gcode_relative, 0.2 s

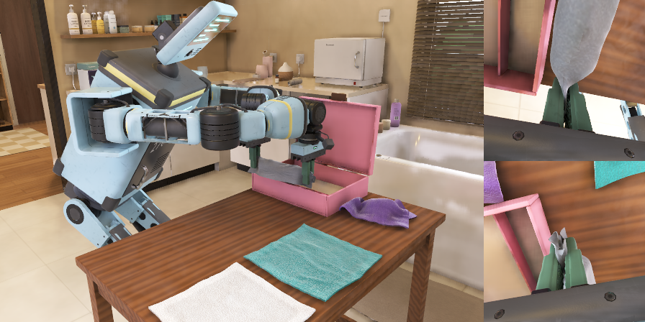R 598 -32 842, -1 0 -100, -49 -87 0, 5. L 403 78 842, 0 0 -100, -49 -87 0, 4. Base. Camera 754 -1196 1287, -28 91 -31, 96 29 -3

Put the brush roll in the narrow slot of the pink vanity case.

T1 G91 G1 X11.5 Y20.3 Z-0.9 A0.0 B0.0 C0.0 S6.1
T2 G91 G1 X12.3 Y21.4 Z-0.5 A0.0 B0.0 C0.0 S0.0
